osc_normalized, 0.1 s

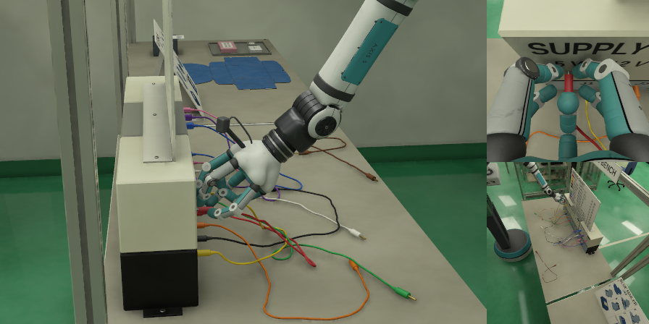R 798 -196 180, 76 0 -65, -53 -59 -62, 29, tips 0 -23 146, 22 -7 146, 13 20 142, 13 -17 93, -22 -7 141. Base. Camera 893 1022 716, -12 -93 -35, -99 13 0

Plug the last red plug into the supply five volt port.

[0.000, 0.000, 0.000, 0.000, 0.000, 0.000, 0.61, 0.000, 0.000, 0.000, 0.008, -0.006, 0.002, 0.000, 0.000, 0.000, 0.000, 0.000, 0.000, 0.000, 0.000, 0.000, 0.000, 0.000, 0.000]
